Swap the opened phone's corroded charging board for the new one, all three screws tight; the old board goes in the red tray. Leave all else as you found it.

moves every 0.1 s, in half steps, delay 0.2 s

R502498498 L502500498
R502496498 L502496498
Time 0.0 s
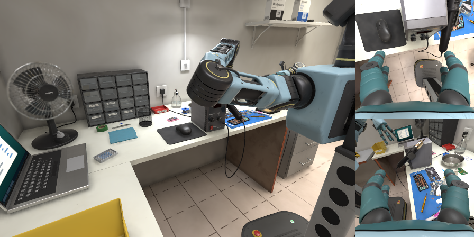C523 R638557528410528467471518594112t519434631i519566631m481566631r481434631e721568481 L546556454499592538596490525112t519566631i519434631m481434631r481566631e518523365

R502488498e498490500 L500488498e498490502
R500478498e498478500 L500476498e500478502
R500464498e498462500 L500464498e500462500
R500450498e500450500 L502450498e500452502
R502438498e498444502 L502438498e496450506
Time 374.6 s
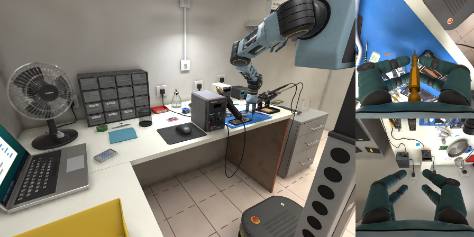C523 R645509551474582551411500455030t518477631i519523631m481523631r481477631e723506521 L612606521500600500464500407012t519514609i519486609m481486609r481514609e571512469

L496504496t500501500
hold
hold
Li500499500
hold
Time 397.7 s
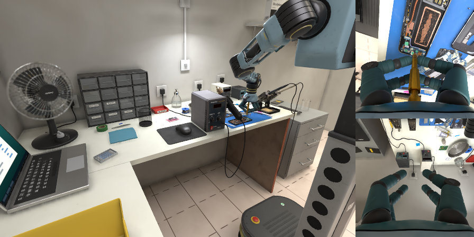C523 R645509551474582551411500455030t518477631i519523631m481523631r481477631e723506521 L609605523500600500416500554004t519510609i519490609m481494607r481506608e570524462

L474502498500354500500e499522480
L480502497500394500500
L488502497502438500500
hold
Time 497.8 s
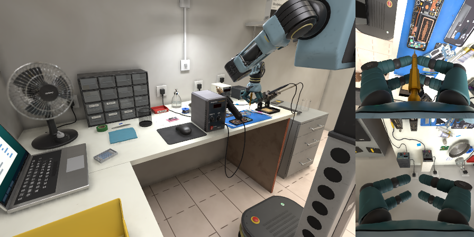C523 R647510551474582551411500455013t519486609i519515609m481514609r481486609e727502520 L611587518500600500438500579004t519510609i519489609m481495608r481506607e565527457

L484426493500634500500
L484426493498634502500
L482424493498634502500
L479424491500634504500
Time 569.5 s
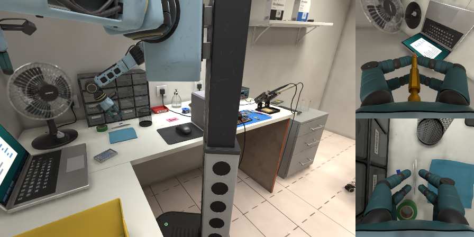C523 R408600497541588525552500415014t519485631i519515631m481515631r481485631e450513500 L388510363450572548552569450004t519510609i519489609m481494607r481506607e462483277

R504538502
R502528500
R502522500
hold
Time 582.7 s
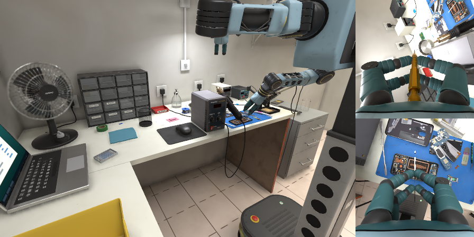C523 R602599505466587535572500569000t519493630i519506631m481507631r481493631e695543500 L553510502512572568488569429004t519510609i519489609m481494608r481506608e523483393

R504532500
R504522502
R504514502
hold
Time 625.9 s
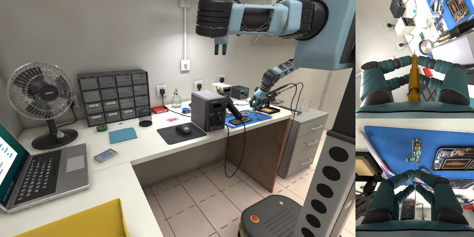C523 R621597528482593531413500450000t519493630i519506630m481509631r481492631e698514528 L553510502512572568488569429004t519510609i519489609m481494608r481506608e523483392

Li501508494
Li501508494
Li501508494
Li501508494
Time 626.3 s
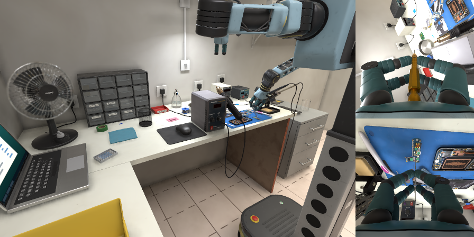C523 R621597528482593531413500450000t519493630i519506630m481509631r481492631e698514528 L553510502512572568488569429004t519510609i519489609m481494608r481506608e523483392

R502498498 Li501508494
R502496498 Li501508494
R502494498 Li501508494
R502492500 Li501508494
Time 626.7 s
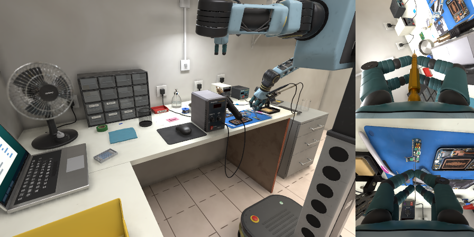C523 R621597528482593531413500450000t519493630i519506630m481509631r481492631e698514528 L553510502512572568488569429004t519510609i519489609m481494608r481506608e523483392

R502488500 Li501508494
R500484498 Li501508494
R486484493 Li501508494
R471488488e470496502 Li501508494
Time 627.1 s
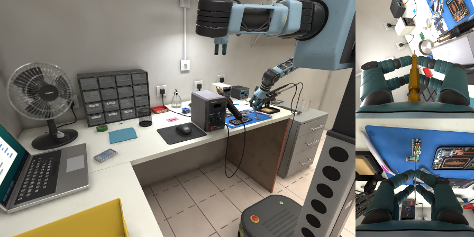C523 R621596528483593531413500450000t519493630i519506630m481509631r481492631e698513528 L553510502512572568488569429004t519510609i519489609m481494608r481506608e523483392

R457492485 Li501508494
R455496485 Li501508494
R465498488 Li501508494
Li501508494
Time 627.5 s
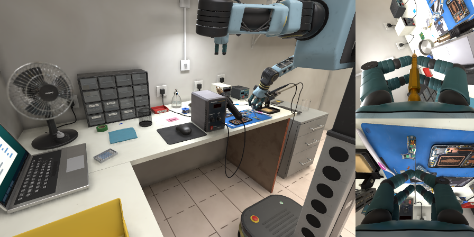C523 R617594527482593531413500450000t519493630i519506630m481509631r481492631e695513528 L553510502512572568488569429004t519510609i519489609m481494608r481506608e523483392

Li501508494
R500498498 Li501508494
Li501508494
Li501508494
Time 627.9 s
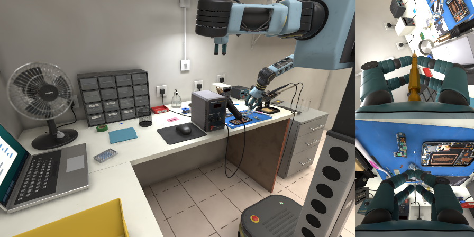C523 R613594525483593531413501450000t519493630i519506630m481509631r481492631e690514528 L553510502512572568488569429004t519510609i519489609m481494608r481506608e523483392

Li501508494
Li501508494
R496498502 Li501508494
R481496513 Li501508494
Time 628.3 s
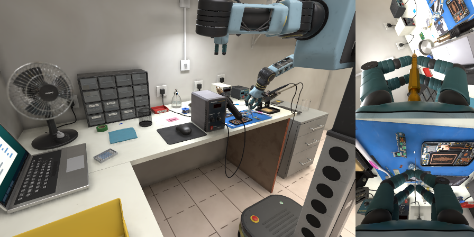C523 R613594525483593531413500450000t519493630i519506630m481509631r481492631e690514528 L553510502512572568488569429004t519510609i519489609m481494608r481506608e523483392

R463496522 Li501508494
R452496529 Li501508494
R450500531 Li501508494
R458502527 Li501508494
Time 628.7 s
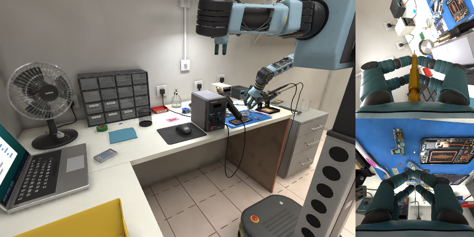C523 R609594528483593531413501450000t519493630i519506630m481509631r481492631e687514527 L553510502512572568488569429004t519510609i519489609m481494608r481506608e523483392

R471504518 Li502508494
R487504509 Lt500495496i502508494
Li502508494
R500500500 Li502508494
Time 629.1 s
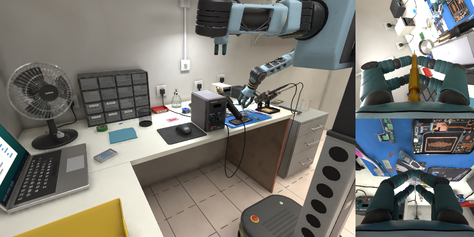C523 R602594532483593531413501450000t519493630i519506630m481509631r481492631e682514526 L553510502512572568488569429004t519510609i519489609m481494608r481506608e523483392

Li502508494
Li502508494
Li502508494
Li502508494
Li502508494
Li502508494
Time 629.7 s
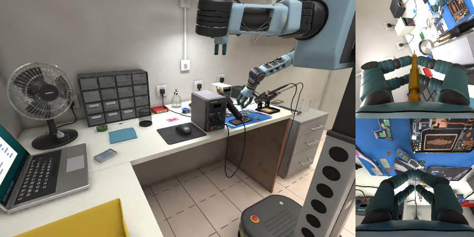C523 R602595532482593531413500450000t519493630i519506630m481509631r481492631e681514526 L553510502512572568488569429004t519510609i519489609m481494608r481506608e523483392

Li502508494
Li502508494
Li502508494
Li502508494
Li502508494
R504500498 Li502508494
R506502496 Li502508494
R508504495 Li502508494
R506504496 Li502508494
R504504498 Li502508494
Li502508494
R502502498 Li502508494
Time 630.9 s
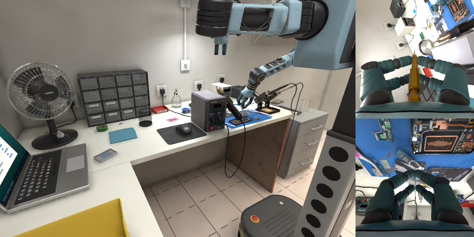C523 R602595532482593531413500450000t519493630i519506630m481509631r481492631e682515526 L553510502512572568488569429004t519510609i519489609m481494608r481506608e523483392

Li502508494
Li502508494
R504500500 Li502508494
Li502508494
Li502508494
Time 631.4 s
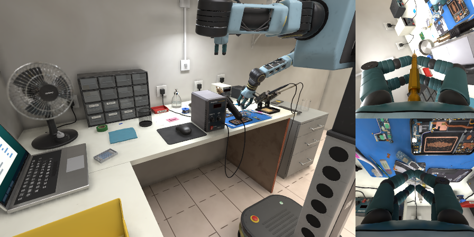C523 R602596531482593531413500450000t519493630i519506630m481509631r481492631e682515526 L553510502512572568488569429004t519510609i519489609m481494608r481506608e523483392

Li502508494
Li502508494
Li502508494
Li502508494
Li502508494
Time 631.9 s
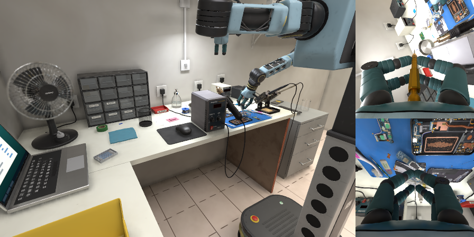C523 R602596531482593531413500450000t519493630i519506630m481509631r481492631e682515526 L553510502512572568488569429004t519510609i519489609m481494608r481506608e523483392

Li502508494
Li502508494
Li502508494
Li502508494
Li502508494
R502496498 Li502508494
Li502508494
Lt500495497i502508494
R502500500 Li502508494
Li502508494
Li502508494
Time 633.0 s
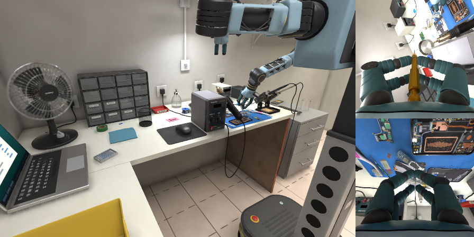C523 R602596531482593531413500450000t519493630i519506630m481509631r481492631e682515526 L553510502512572568488569429004t519510609i519489609m481494608r481506608e523483392

Li502508494
Li502508494
Li502508494
Li502508494
Li502508494
Li502508494
Li502508494
Li502508494
Li502508494
Li502508494
Li502508494
Li502508494
Li502508494
Li502508494
R502500500 Li502508494
R502502500 Li502508494
Li502508494
Li502508494
Li502508494
Li502508494
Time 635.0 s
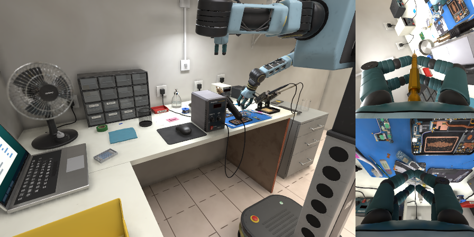C523 R602596532482593531413500450000t519493630i519506630m481509631r481492631e682515526 L553510502512572568488569429004t519510609i519489609m481494608r481506608e523483392

Li502508494
Li502508494
Li502508494
Li502508494
Li502508494
Li502508494
Li502508494
Li502508494
Li502508494
Li502508494
Li502508494
Li502508494
Li502508494
Li502508494
Rt500501500i500499500m500497499r500504499 Li502508494
Rr500503499 Li502508494
Rm500498499 Li502508494
Rt500501499i500499499r500502499 Li502508494
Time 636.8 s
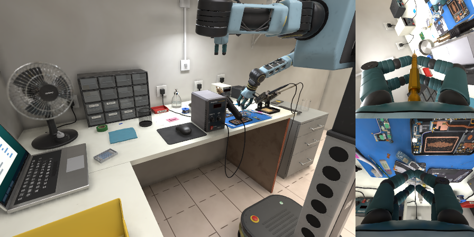C523 R602596532482593531413500450000t519493631i519506630m481509631r481492631e682515526 L553510502512572568488569429004t519510609i519489609m481494608r481506608e523483392

Ri500500499 Li502508494
Li502508494
Rt500500501 Li502508494
Rt500500501i500499500m500498499 Li502508494
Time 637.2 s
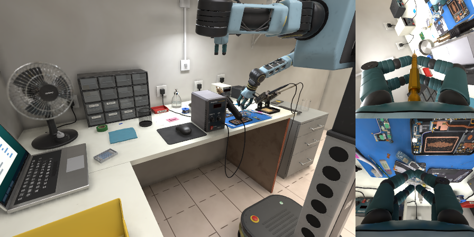C523 R602596532482593531413500450000t519492630i519507630m481509631r481492631e682515526 L553510502512572568488569429004t519510609i519489609m481494608r481506608e523483392

Lt500495496i502508494
Rt500500499 Li502508494
Rt500500499 Li502508494
Rm500498500 Li502508494
R502498498 Li502508494
R502496500 Li502508494
R502492500 Li502508494
R500488504 Li502508494
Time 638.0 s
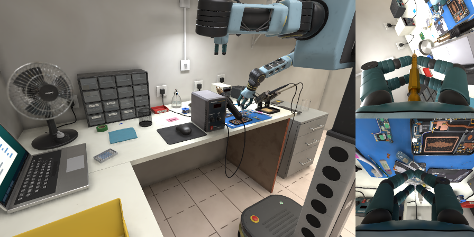C523 R602596532482593531413500450000t519492631i519507630m481510631r481492631e682515526 L553510502512572568488569429004t519510609i519489609m481494608r481506608e523483392

R500488502 Li502508494
Li502508494
Li502508494
R502498500 Li502508494
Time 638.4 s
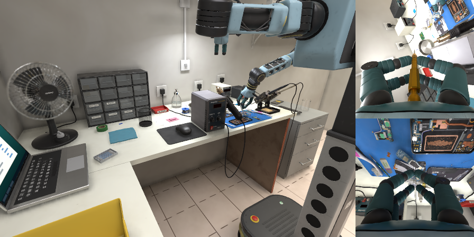C523 R602595532482593531413500450000t519492631i519507630m481510631r481492631e682514526 L553510502512572568488569429004t519510609i519489609m481494608r481506608e523483392

Li502508494
Li502508494
R506498498 Li502508494
R513494491 Li502508494
R525490482 Li502508494
R536492474e525492508 Li502508494
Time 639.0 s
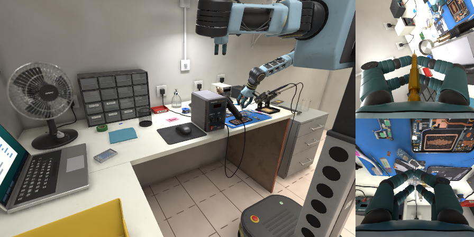C523 R602595532482593531413500450000t519492631i519507630m481510631r481492631e682514526 L553510502512572568488569429004t519510609i519489609m481494608r481506608e523483392

R546496467 Li502508494
R550498463 Li502508494
R550500463 Li502508494
R546504467 Li502508494
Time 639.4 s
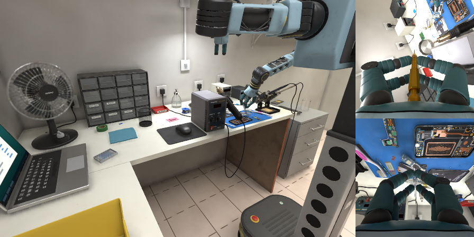C523 R606594529482593532413500450000t519492631i519507630m481510631r481492631e685513527 L553510502512572568488570429004t519510609i519489609m481494608r481506608e523483392

R534508474 Li502508494
R523506484 Li502508494
R511504491 Li502508494
Li502508494
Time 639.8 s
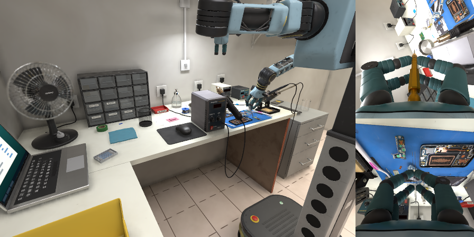C523 R614594523482593532413500450000t519492631i519507630m481510631r481492631e691514527 L553510502512572569488570429004t519510609i519489609m481494608r481506608e523483392

Li502508494
Li502508494
Li502508494
Li502508494
Li502508494
Li502508494
Li502508494
Li502508494
Li502508494
Li502508494
Li502508494
Lt500495497i502508494
Rt500501500 Li502508494
Li502508494
Li502508494
Li502508494
Li502508494
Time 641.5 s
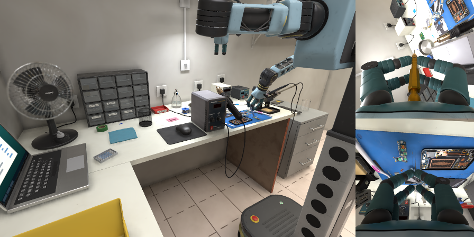C523 R615595522482593531413500450000t519492631i519507630m481509631r481492631e691514527 L553510502512572568488569429004t519510609i519489609m481494608r481506608e523483392

Li502508494
Li502508494
Li502508494
Li502508494
Li502508494
Rm500497499 Li502508494
Li502508494
Li502508494
Li502508494
Li502508494
Li502508494
Li502508494
Li502508494
Li502508494
Li502508494
Li502508494
Rr500503499 Li502508494
Li502508494
Li502508494
Li502508494
Li502508494
Li502508494
Li502508494
Li502508494
Li502508494
R504498500 Li502508494
R516496499 Li502508494
R530494498 Li502508494
R538498498 Li502508494
R534504498 Li502508494
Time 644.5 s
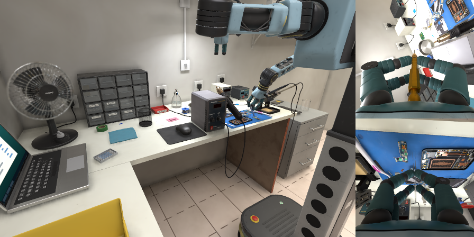C523 R616594522482593531413500450000t519492631i519507630m481509631r481492631e693514528 L553510502512572568488570429004t519510609i519489609m481494608r481506608e523483392

R524506498 Li502508494
R514504499 Li502508494
Li502508494
Li502508494
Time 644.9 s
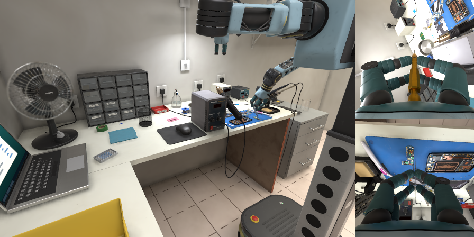C523 R620595522482593531413500450000t519492631i519507630m481509631r481492631e697514528 L553510502512572568488569429004t519510609i519489609m481494608r481506608e523483392

R502500500 Li502508494
Li502508494
Li502508494
Li502508494
Li502508494
Li502508494
Li502508494
Lt500495496i502508494
Li502508494
Li502508494
Li502508494
R504502496 Li502508494
R507506491 Li502508494
R507508491 Li502508494
